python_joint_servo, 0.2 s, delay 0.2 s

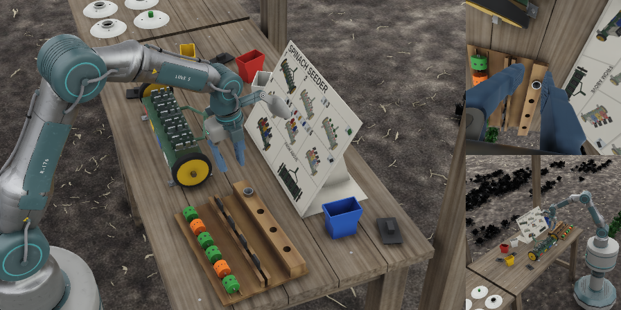R joints 7 26 97 -1 49 102, 607 -73 126, 12 -3 -99, 94 -32 12, 35. Torso joints 115. Base. Camera -196 -1028 1196, 49 59 -64, 74 -67 -5
arm.servo_j([0.120, 0.457, 1.699, -0.018, 0.862, 1.788])
arm.gripper.move(0.035)
torso.move(0.115)
base.move(0.000, 0.000, 0.000)

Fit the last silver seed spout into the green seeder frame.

arm.servo_j([0.213, 0.517, 1.697, -0.010, 0.800, 1.673])
